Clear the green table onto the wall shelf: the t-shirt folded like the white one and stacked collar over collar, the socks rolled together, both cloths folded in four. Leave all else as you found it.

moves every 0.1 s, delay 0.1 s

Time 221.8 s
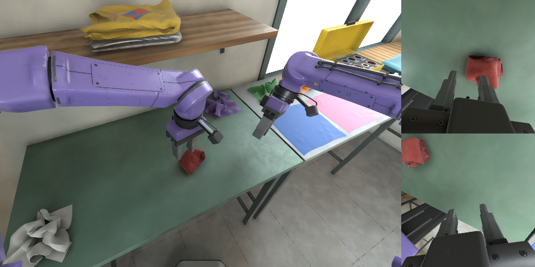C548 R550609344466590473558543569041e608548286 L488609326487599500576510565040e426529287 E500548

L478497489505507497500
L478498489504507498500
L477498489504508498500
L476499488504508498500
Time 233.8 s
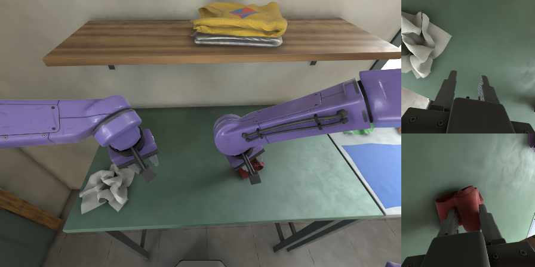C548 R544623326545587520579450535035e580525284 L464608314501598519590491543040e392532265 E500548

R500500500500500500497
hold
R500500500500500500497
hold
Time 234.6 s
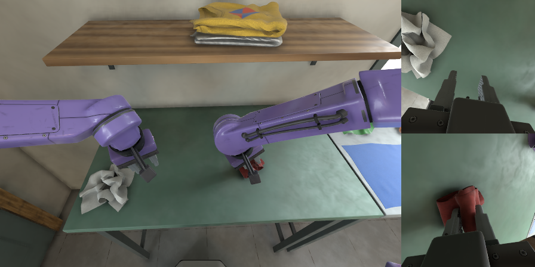C548 R544623326545587520579450535023e580525284 L464608314501598519590491543040e392532265 E500548

R500500500500500500497
hold
R500500500500500500497
hold
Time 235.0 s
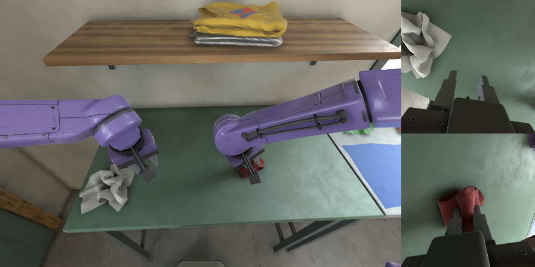C548 R544623326545587520579450535018e580525284 L464608314501598519590491543040e392532265 E500548

R500500500500500500497
hold
R500500500500500500497
hold
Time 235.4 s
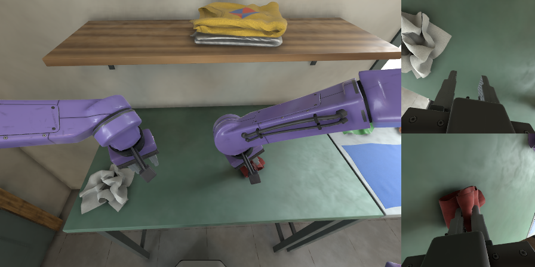C548 R544623326545587520579450535012e580525284 L464608314501598519590491543040e392532265 E500548

R500500499500500500497
hold
R500499500500500500497
R500499500
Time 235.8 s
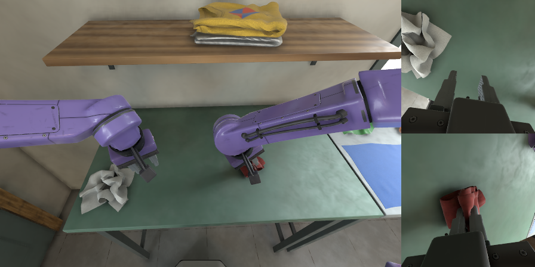C548 R544623326545587520579450535009e580525284 L464608314501598519590491543040e392532265 E500548

hold
R500500500
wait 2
R499498500499500502500
R498496499498500505500
R497493499497500509500
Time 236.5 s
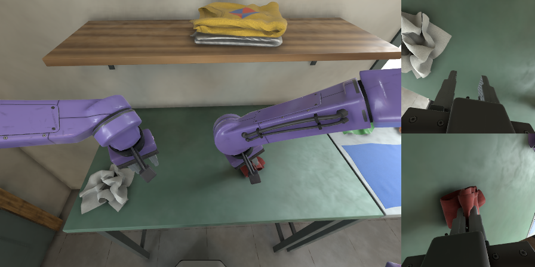C548 R544622326544588519580452536009e581525284 L464608314501598519590491543040e392532265 E500548

R496491498495500512500e529506494
R495490498494500515500e534509493
R494489497493500516500e536511493
R494490498493500517500
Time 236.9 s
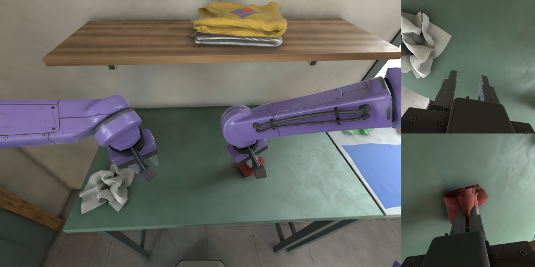C548 R543619325531594514586466538009e590527282 L464608314501598519590491543040e392532265 E500548

R494491497493500517500
R494493497492500517500
R494494497492500518500
R494496498492500518500
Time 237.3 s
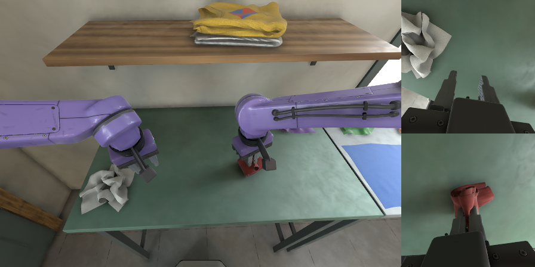C548 R541617324514599506590485540009e600532280 L464608314501598519590491543040e392532265 E500548

R494497498493500518500
R493498497493500517500
R493498497493500517500
R493498496492500517500e522523496
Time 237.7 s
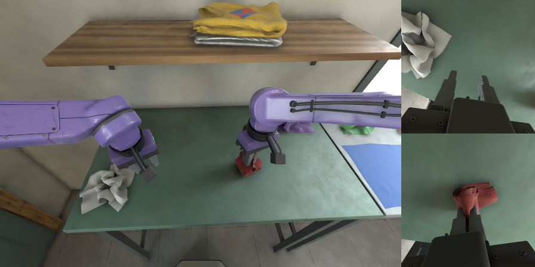C548 R538616323495600498591505541009e607537278 L464608314501598519590491543040e392532265 E500548

R493499497492500518500
R494499497492500518500
R494499498492500518500
R496499498492500517500
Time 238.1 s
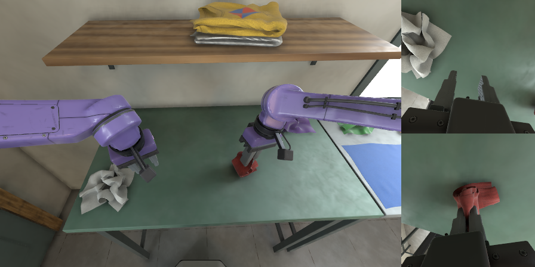C549 R536616322476597490588526539009e614544277 L464608314501598519590491543040e392532265 E500548

R497500498492500517500
R498501499493500518500
R499502500493500518500
R500504500493500518500
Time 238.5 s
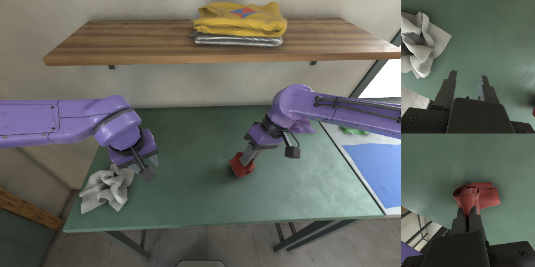C548 R536616322461591483583542537009e617549276 L464608314501598519590491543040e392532265 E500548

R500505500492500518500
R500506500492500518500
R500508500492500517500
R501509501493500517500
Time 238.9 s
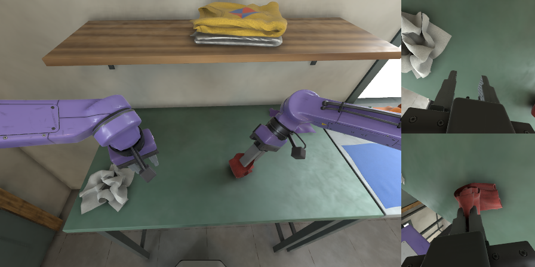C548 R536618322443578475571562532009e622557274 L464608314501598519590491543040e392532265 E500548

R502509501493500516500
R505509502494501514500
R508509503494500512500
R510508504495500510500
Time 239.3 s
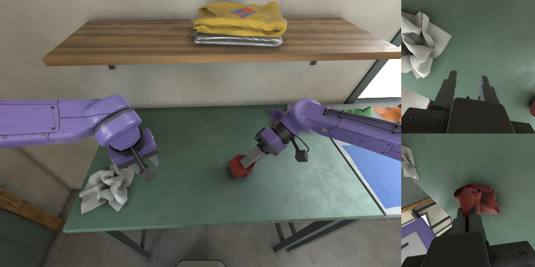C548 R537620322432566470561575527009e623563274 L464608314501598519590491543040e392532265 E500548

R509507504497500508500
R507505503
hold
R501501500499500501500
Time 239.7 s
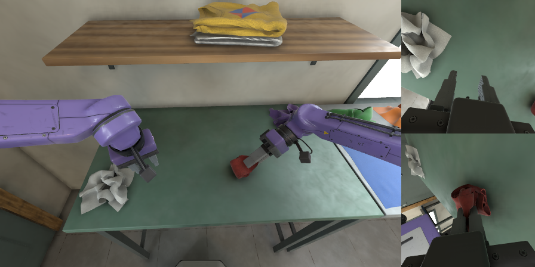C548 R539622323427561468555579525009e624565274 L464608314501598519590491543040e392532265 E500548

hold
R500500500
hold
R500500500500500500506
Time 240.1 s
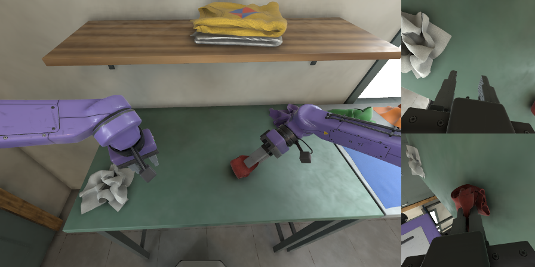C548 R539622323427560468555580524009e624565274 L464608314501598519590491543040e392532265 E500548

R500499500
R501498500500500500519
R503496501501500499500
R505494502501500498509
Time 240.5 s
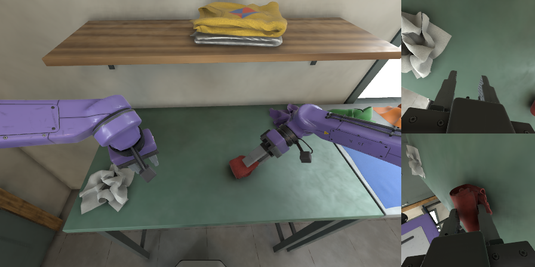C548 R540622324427560468555580525034e624565274 L464608314501598519590491543040e392532265 E500548

R509491504502500496500
R511488505502500494507
R514486506503500493500e502493495
R515485507503500492508e501493496
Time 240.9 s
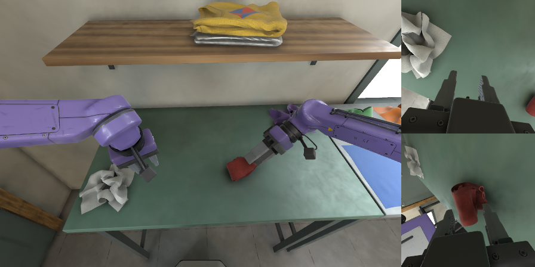C548 R543619325430565469559576526050e624563273 L464608314501598519590491543040e392532265 E500548

R515485507504500491500e501493496
R513486506504500490506
R509487504506501490500
R505489502508501489506
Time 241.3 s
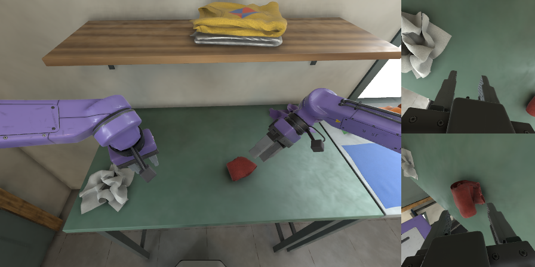C548 R546615327436572472566570529064e625561272 L464608314501598519590491543040e392532265 E500548

R502490500511502489500
R500491500512503489505
R499492499513504489500
R498493498513504489506
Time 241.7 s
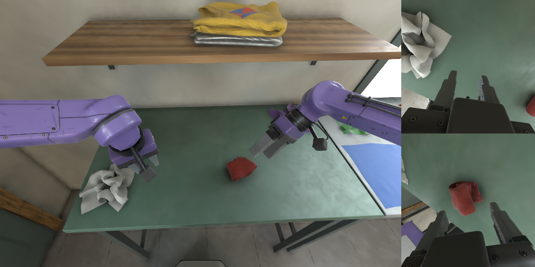C548 R547611327446582483575556535075e626558268 L464608314501598519590491543040e392532265 E500548

R496493497513504489500
R495494497513504489506
R492494495514505488500
R491496495514505489503
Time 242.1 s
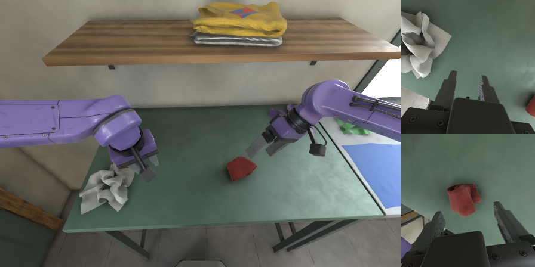C548 R546610326456590498583541538087e626555265 L464608314501598519590491543040e392532265 E500548

R490497494512504490500
R491498495510503492500
R493499496
hold
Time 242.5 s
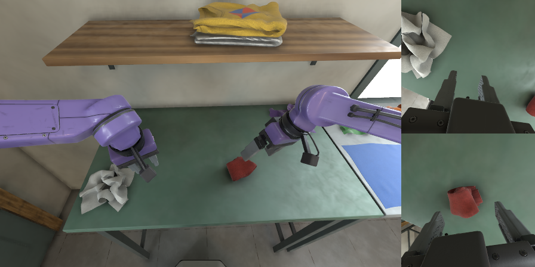C548 R543609324465593510587529539090e626552264 L464608314501598519590491543040e392532265 E500548

hold
hold
hold
R493501499499500494500
R487503498499501489503e481481520
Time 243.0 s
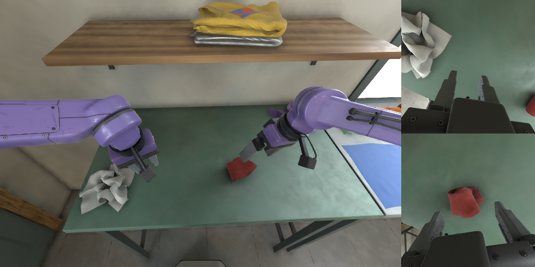C548 R543609324465593511588528539090e626552264 L464608314501598519590491543040e392532265 E500548

R481506497498501484500
R480508497498502483500
R483511497498502482500
R488512498498502483500
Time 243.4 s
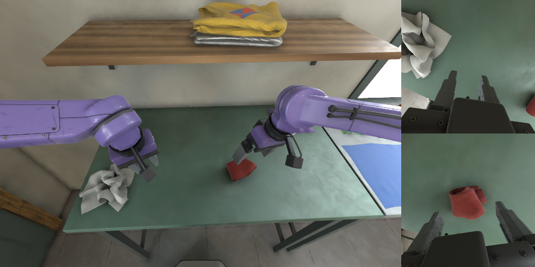C548 R538610323479597510591516538093e619545271 L464608314501598519590491543040e392532265 E500548

R492515498497501486500
R494517499496500490500
R496519499495500493500
R498520500496500495500e487503515
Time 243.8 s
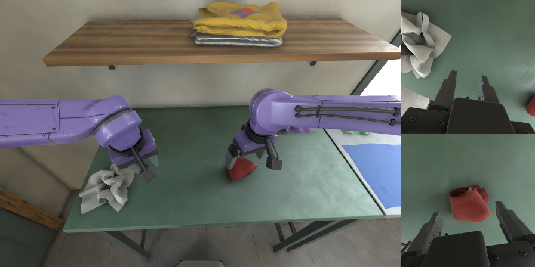C548 R535615323496600506593502536093e606538280 L464608314501598519590491543040e392532265 E500548

R499515500497500497500
R500509500
hold
hold
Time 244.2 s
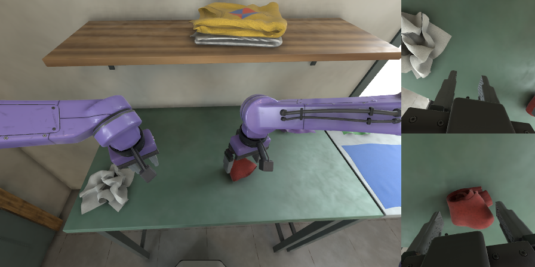C549 R534620323499600503593500536093e604539282 L464608314501598519590491543040e392532265 E500548

hold
R501506500
R502512501
R502517501500500501500
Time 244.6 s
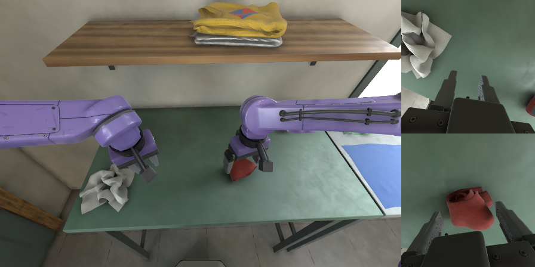C548 R534622323499600503593500536093e604540283 L464608314501598519590491543040e392532266 E500548

R501519502
R500519501
R500519501
hold
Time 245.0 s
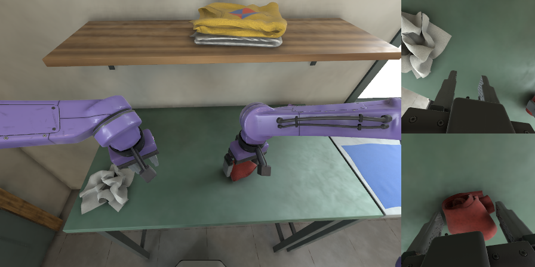C548 R535627323498600503593500536093e604542284 L464608314501598519590491543040e392532265 E500548

R500508500
hold
hold
hold
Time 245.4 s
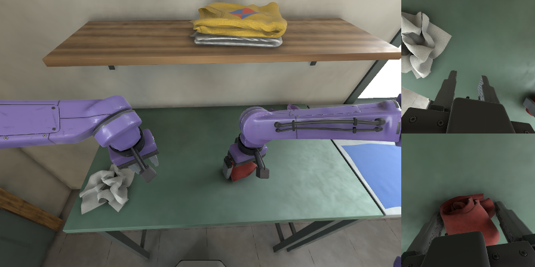C548 R535629324498600503593500536093e604542285 L464608314501598519590491543040e392532266 E500548

R500500500500500500487
hold
hold
hold
R500500500500500500490
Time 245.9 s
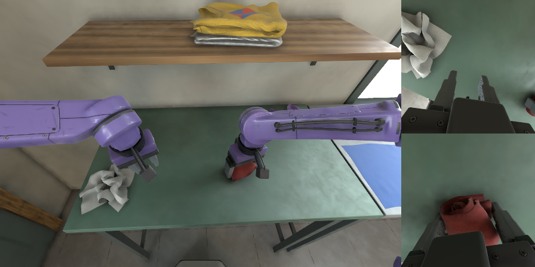C548 R535630324498600503593500536080e604542285 L464608314501598519590491543040e392532265 E500548

R500500500500500500490
R500500500500500500495
hold
hold
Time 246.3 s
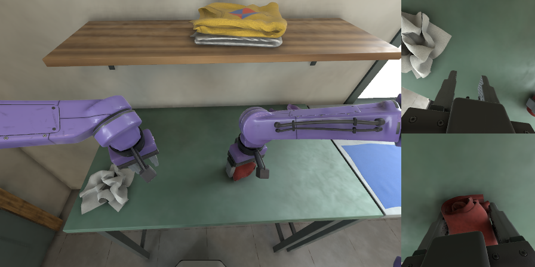C548 R535630324498600503593500536065e604542285 L464608314501598519590491543040e392532265 E500548

hold
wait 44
R500500500500500500490
R500500500500500500490
R500500500500500500495
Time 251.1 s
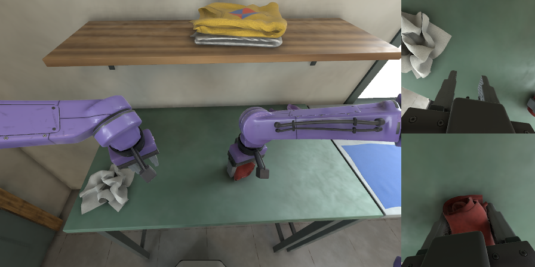C548 R535630324498600503593500536055e604542285 L464608314501598519590491543040e392532266 E500548

hold
R500500500500500500490
hold
R500500500500500500490
